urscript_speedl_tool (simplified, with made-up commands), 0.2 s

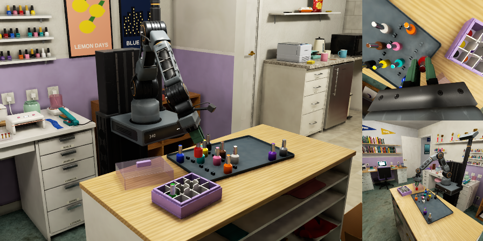R 64 467 1271, 42 91 -7, -19 1 -98, 15. Base. Camera 622, 0 30 95, 100 0 0

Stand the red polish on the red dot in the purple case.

speedl(in_tool([0.088, 0.253, 0.042, -0.21, 0.01, 0.37]), a=5)
rq_move(255)
set_base([0.000, 0.000, 0.00])
